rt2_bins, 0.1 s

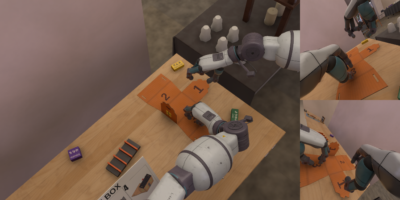R 713 -471 98, 29 18 -94, 81 47 35, 37, tips 23 19 142, 23 97 143, 9 54 93. L 660 -337 28, 38 -10 -92, -89 23 -39, 15, tips 21 -41 152, 30 -76 155, 6 -77 154. Base. Camera 435 213 1192, 32 -40 -86, -85 -51 -8

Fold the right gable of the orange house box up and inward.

0 126 124 123 128 128 128 177 128 128 128 128 128 128 128 128 128 128 128 128 128 128 128 176 128 128 128 128 128 128 128 128 128 128 128 128
